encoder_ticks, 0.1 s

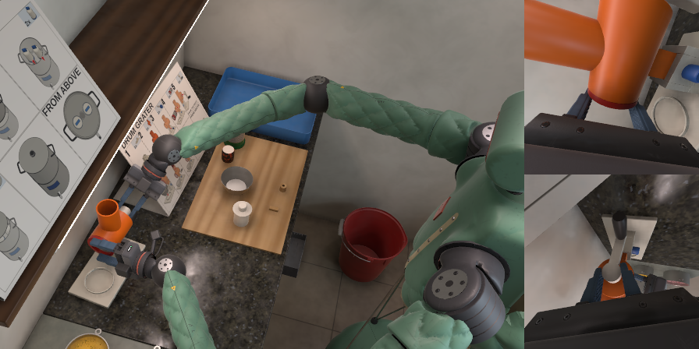R joints 78 16 -86 73 -84 38 -56, 953 195 142, 25 73 -64, -91 -5 -42, 31. L joints 44 51 -56 103 -16 -47 -9, 943 342 139, 99 6 -14, -14 -1 -99, 60. Torso joints 640. Camera 356 923 1389, 19 -63 -76, -91 -40 10
2931,2231,1068,2880,1089,2484,1413,31,2552,2627,1406,3215,1866,1508,1948,60,640

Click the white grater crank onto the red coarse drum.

2933,2224,1064,2875,1089,2480,1414,17,2551,2626,1405,3214,1864,1509,1949,60,641
